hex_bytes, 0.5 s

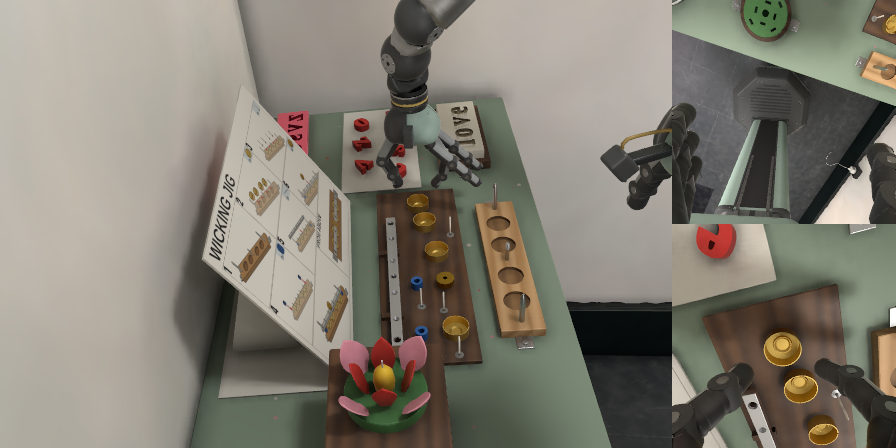R 53 730 991, 2 100 -1, 98 -2 -18, 47, tips 0 -33 145, 23 102 129, 0 31 147, -23 102 129. L 268 465 494, 0 100 0, -22 0 98, 126, tips 0 76 145, 23 -74 147, 0 -74 147, -23 -74 147. Base. Camera 800, -8 63 77, 99 12 0

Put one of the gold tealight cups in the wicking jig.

8047F39BA800800800AA28008358018008008008007DA801800800800800800800800800800000800800800800800800800800800800800800800800800
